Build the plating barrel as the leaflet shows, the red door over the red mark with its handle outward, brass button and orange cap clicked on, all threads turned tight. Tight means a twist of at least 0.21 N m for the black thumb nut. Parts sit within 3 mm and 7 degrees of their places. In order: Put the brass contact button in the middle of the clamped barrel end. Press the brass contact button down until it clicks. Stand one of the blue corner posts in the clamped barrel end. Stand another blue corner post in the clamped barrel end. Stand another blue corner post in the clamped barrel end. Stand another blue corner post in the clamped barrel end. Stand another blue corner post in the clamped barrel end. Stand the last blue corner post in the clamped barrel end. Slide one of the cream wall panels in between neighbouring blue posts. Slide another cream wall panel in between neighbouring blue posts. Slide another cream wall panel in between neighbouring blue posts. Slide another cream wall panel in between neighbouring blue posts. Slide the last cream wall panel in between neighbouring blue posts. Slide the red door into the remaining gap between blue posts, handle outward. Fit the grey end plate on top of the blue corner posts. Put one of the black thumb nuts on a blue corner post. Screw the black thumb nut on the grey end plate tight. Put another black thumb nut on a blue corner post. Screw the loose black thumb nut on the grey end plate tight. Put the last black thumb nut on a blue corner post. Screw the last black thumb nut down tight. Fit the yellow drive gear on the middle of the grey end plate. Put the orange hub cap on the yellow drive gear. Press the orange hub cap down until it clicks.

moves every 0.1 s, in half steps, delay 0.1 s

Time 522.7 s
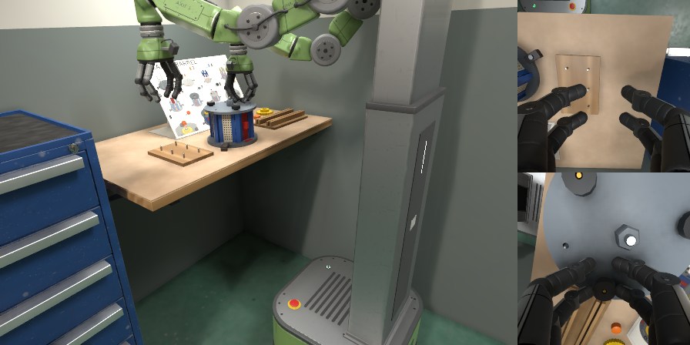C523 R480561557500600500405500531017t518484647i518517647m482520646r482480646e553522544 L430544488500600501437501422039t518527646i518472646m482472647r482528647e501503467

Rt500497500i500503500m500502499r500498499
Rt500497500i500503500m500502500
Rt500493500i500507500m500506500r500494500
Rt500489500i500510500m500510501r500490501
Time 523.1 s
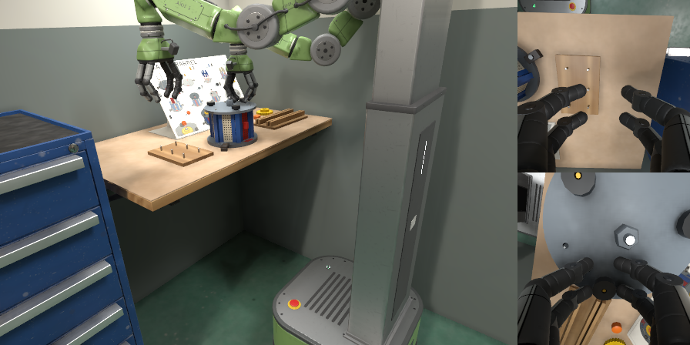C523 R480561557500600500405500531023t518481647i518520647m482523645r482478645e553522544 L430544489500600501437501422039t518527646i518472646m482472647r482528647e501503467

Rt500491500m500508501r500491501
Ri500505500m500504501r500496501
Rm500499500r500500501
Rm500498500r500501500
R503498500
R503492500
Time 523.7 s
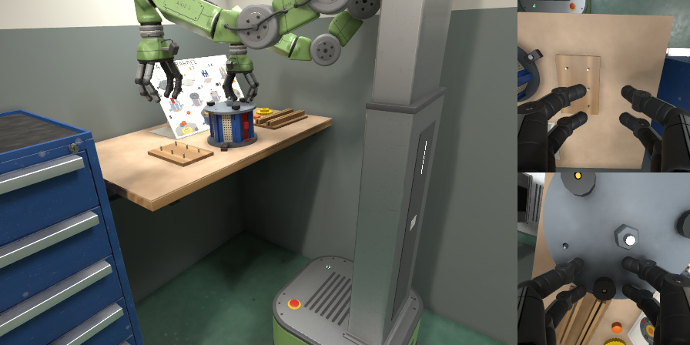C523 R480561557500600500405500531042t518471647i518529647m482530646r482470647e553522544 L430544489500600501437501422039t518527646i518472646m482472647r482528647e501503467

R503484500
R501470502
R498462501500496500500
R489470506500482500500
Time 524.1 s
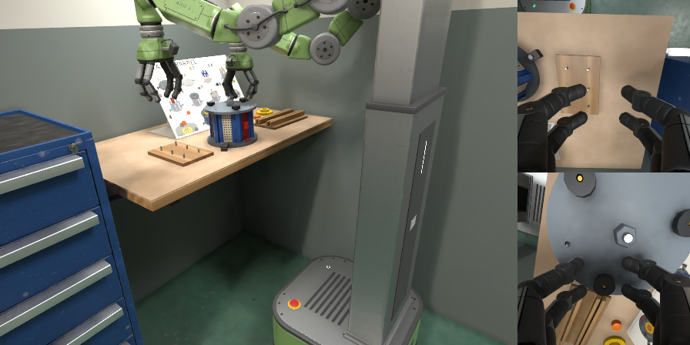C523 R480558557500600500405500531042t518471647i518529647m482529646r482471646e552521544 L430544489500600501437501422039t518527646i518472646m482472647r482528647e501503467

R477484513500464500500
R463494517500442500500
R453498515500422500500
R448498506500410500500
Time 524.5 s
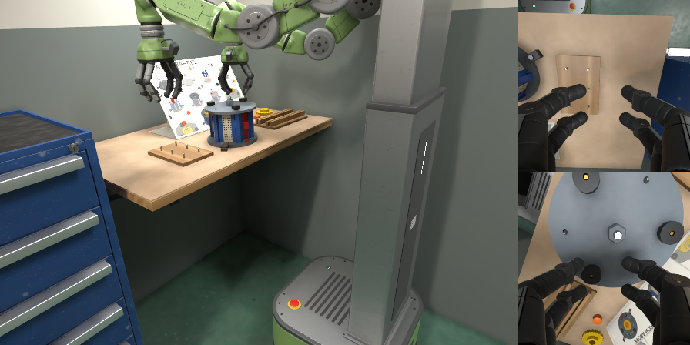C523 R475554559500600500400500507042t518471647i518529647m482529646r482471646e547517545 L430544488500600501437501422039t518527646i518472646m482472647r482528647e501503467

R448496493500404503500
R452498479500402503500
R460498466500402503500
R467496459501412502500
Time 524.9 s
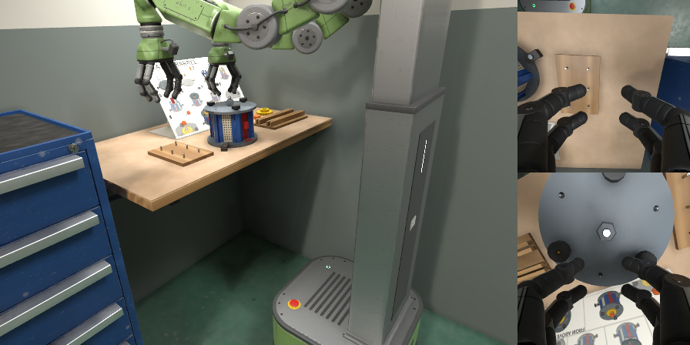C523 R464554558501600500418500443042t518471647i518529647m482529646r482471646e538512546 L429544489500600501437500422039t518527646i518472646m482472647r482528647e501503467

R476496458501426502500
R485498466500448500500
R494498477498468501500
R498498488498484501500
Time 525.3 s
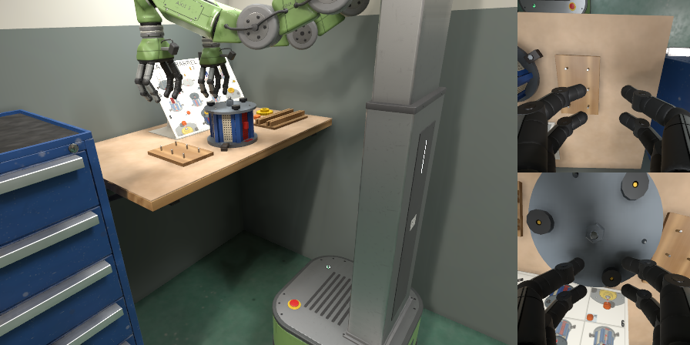C523 R458554550501600500458501409042t518471647i518529647m482529646r482471646e533509543 L430544488500600501437501422039t518527646i518472646m482472647r482528647e501503467

hold
hold
hold
Re506484501
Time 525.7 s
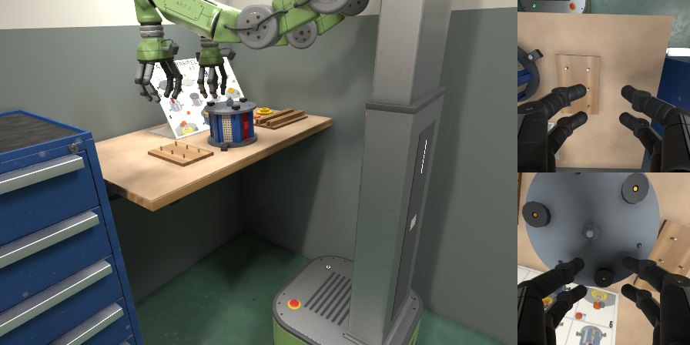C523 R458554549500600500465500406042t518471647i518529647m482529646r482471646e533508542 L430544489500600501437501422039t518527646i518472646m482472647r482528647e501503467

Re506484501
hold
hold
R504516502
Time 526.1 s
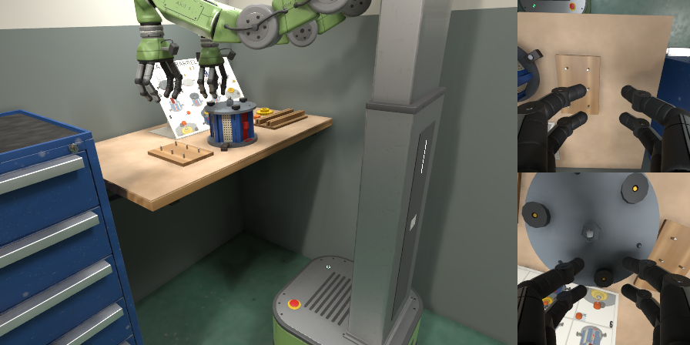C523 R458554549500600500465500406042t518471647i518529647m482529646r482471646e533507542 L430544488500600501437501422039t518527646i518472646m482472647r482528647e501503467

R503534500500502500500
R503538500
R503528500
R503514500501500502500
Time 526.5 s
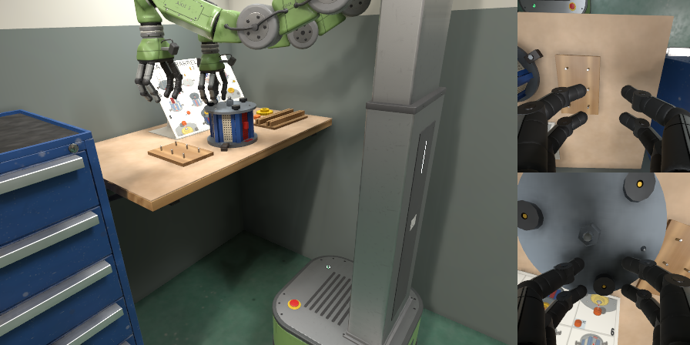C523 R458560549500600500464500407042t518471647i518529647m482529646r482471646e534509542 L430544488500600501437501422039t518527646i518472646m482472647r482528647e501503467

hold
hold
hold
Rt500511500i500491500m500490500r500510500
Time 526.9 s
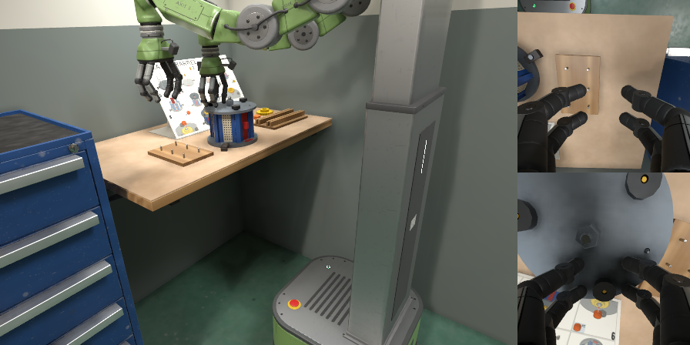C523 R458562549500600500464500407042t518471647i518529647m482529646r482471646e534509542 L430544488500600501437501422039t518527646i518472646m482472647r482528647e501503467

Rt500513500i500488500m500484498r500516498
Rm500480494r500520494
Rm500480493r500520493
Rm500480492r500520492
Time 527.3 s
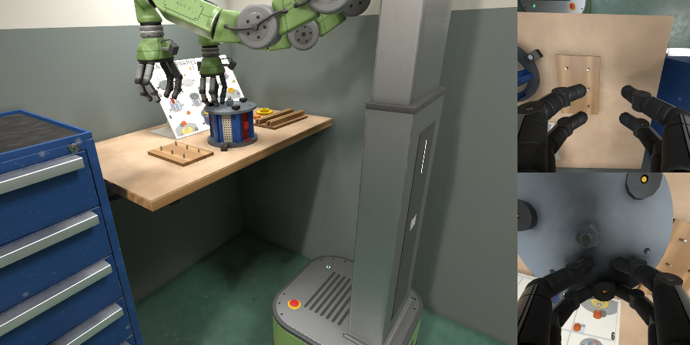C523 R458562549500600500464500407019t518483647i518518647m482520646r482481646e534509542 L430544488500600501437501422039t518527646i518472646m482472647r482528647e501503467

hold
hold
Rr500519492
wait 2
R502498499500514500500
R502498496500528500500
R501498494500544500500
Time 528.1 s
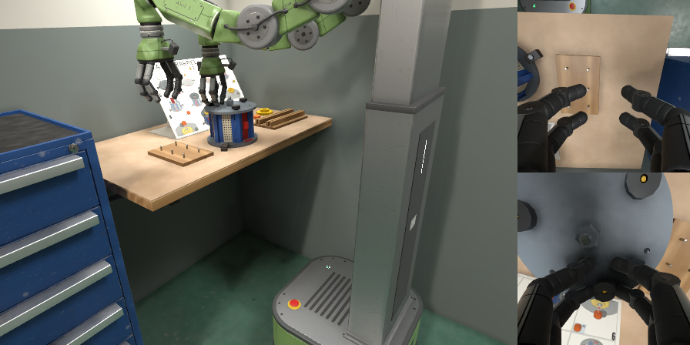C523 R457562549500600500461500408017t518484647i518517647m482520646r482481645e534509542 L430544488500600501437501422039t518527646i518472646m482472647r482528647e501503467

R498498494500554500500
R498498494500550500500
R502498493498538501500
R506498495498522501500m500482493
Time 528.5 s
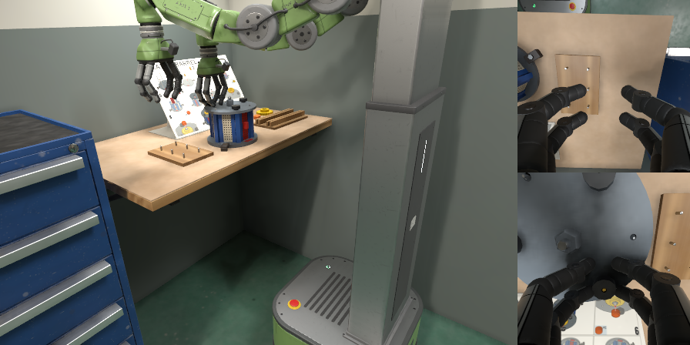C523 R456562548500600500434501425017t518484647i518517647m482519645r482481645e533509542 L429544489500600501437501422039t518527646i518472646m482472647r482528647e501503467

R508498494
hold
hold
Rm500486495r500515494
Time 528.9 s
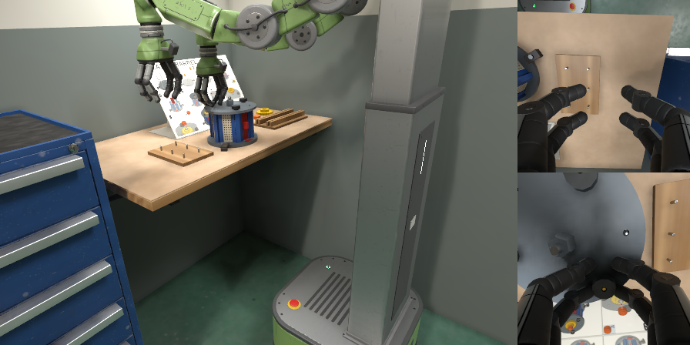C523 R456562548500600500427500432017t518484647i518517647m482519646r482481645e533510542 L429544489500600501437501422039t518527646i518472646m482472647r482528647e501503467

Rm500495499r500505499
R509492495t500499500i500501500m500501500r500499500
R509482495t500498500i500502500m500501500r500499500
R506468498t500497500i500503500m500501499r500499499
R504460502t500497500i500503500m500501500r500498500
R507470512500498500500t500491500i500508500m500508501r500492501
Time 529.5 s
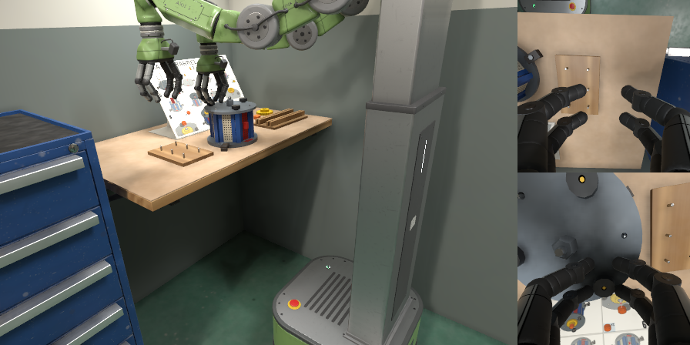C523 R457558547500600500427500432021t518482647i518518647m482520646r482479646e533509542 L430544488500600501437501422039t518527646i518472646m482472647r482528647e501503467

R514486527500496500500t500490500i500510500m500510501r500490501
R527496553502492499500m500507501r500493501
R537498575500488500500m500503500r500497500
R549500596500484500500r500501500
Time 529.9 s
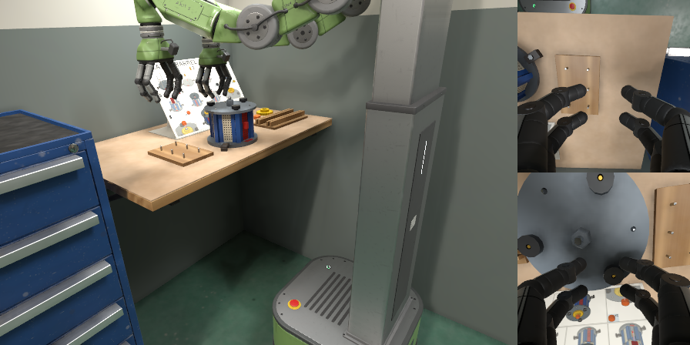C523 R459554552500600500429500430039t518472647i518527647m482528647r482471646e534509544 L429544488500600501437501422039t518527646i518472646m482472647r482528647e501503467

R555498610500482500500r500501500
R557498616502480499500e530496540 Le498502501
R557500616502480499500
R556506614502480499500
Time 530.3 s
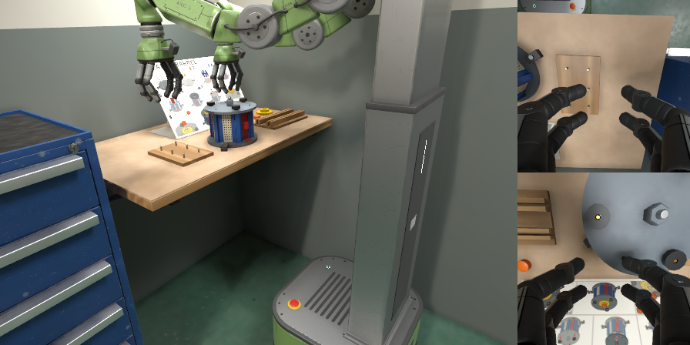C523 R469554574499600500438500421042t518471647i518529647m482529647r482471646e541510552 L430544489500600501437501422039t518527646i518472646m482472647r482528647e501503467

R556514614502482499500
R557524616502482499500
R557536616500480500500
R556550614500480500500
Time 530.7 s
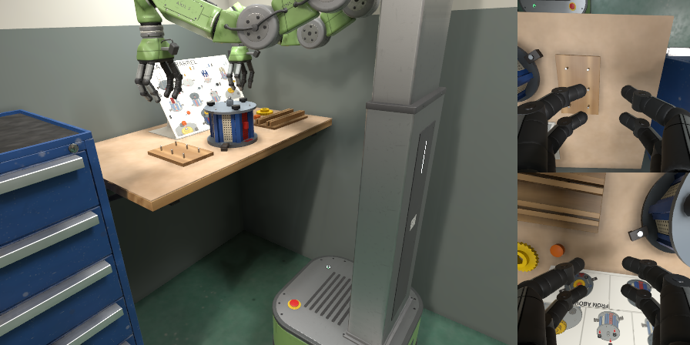C523 R480557598500600500450500414042t518471647i518529647m482529647r482471646e546510560 L430544489500600501437501422039t518527646i518472646m482472647r482528647e501503467

R556560614503480500500
R556566614503482500500
R555564613503482500500
R550556604503482500500
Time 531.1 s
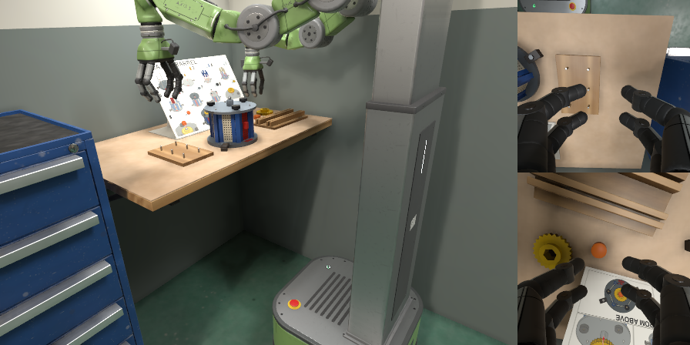C523 R492569622500600499462499407042t518471647i518529647m482529647r482471646e549510571 L430544489500600501437501422039t518527646i518472646m482472647r482528647e501503467

R543546589503484500500
R531530565501490502500
R521516539501494502500
R511506517
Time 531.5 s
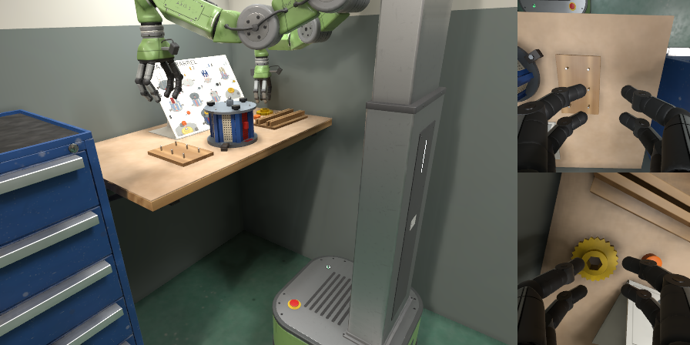C523 R500580641500600499473499404042t518471647i518529647m482529647r482471646e549506582 L430544489500600501437500422039t518527646i518472646m482472647r482528647e501503467

R503502503503500500500
hold
hold
hold
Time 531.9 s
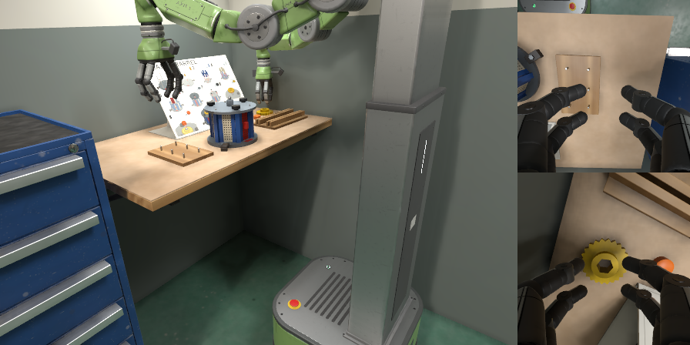C523 R502581643500600500474500404042t518471647i518529647m482529647r482471646e549505584 L430544489500600501437500422039t518527646i518472646m482472647r482528647e501503467

hold
R500498497
hold
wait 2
R500520497e497512503
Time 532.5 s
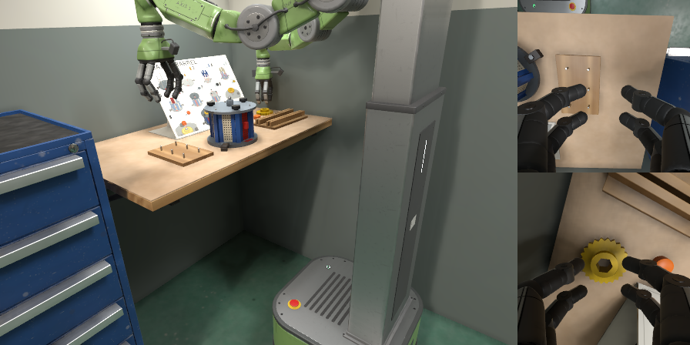C523 R501581643500600500474500404042t518471647i518529647m482529647r482471646e549505583 L430544489500600501437500422039t518527646i518472646m482472647r482528647e501503467

R499540496e494510505
R500548497500498500500
R500538500
R502524499
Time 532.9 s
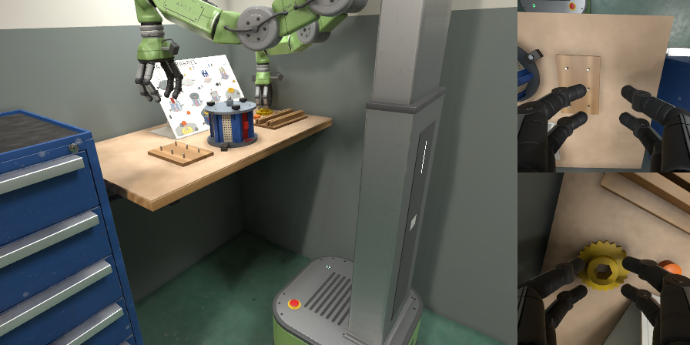C523 R501587643500600500474500403042t518471647i518529647m482529647r482471646e548507584 L430544489500600501437500422039t518527646i518472646m482472647r482528647e501504467

hold
hold
hold
hold
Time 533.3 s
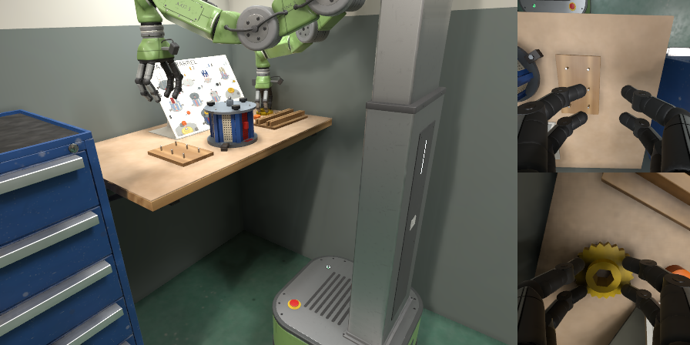C523 R501591643500600500474500403042t518471647i518529647m482529647r482471646e548506585 L430544489500600501437500422039t518527646i518472646m482472647r482528647e501504467

Rt500504500i500497500m500497500r500502500
R502500499t500506500i500495500m500495500r500505500
Rt500506500i500495500
Rt500506499i500495500m500495500r500505500
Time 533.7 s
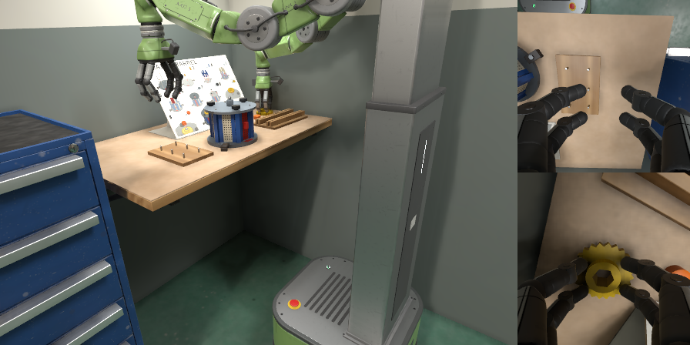C523 R501591643500600500474500403035t518475647i518526647m482526647r482474646e547506585 L430544489500600501437500422039t518527646i518472646m482472647r482528647e501504467

Rt500506499i500495500m500495500r500505500
Rt500506500i500495500m500495500
Ri500495500m500495500r500505500
Rt500499500i500495500m500495500r500505500
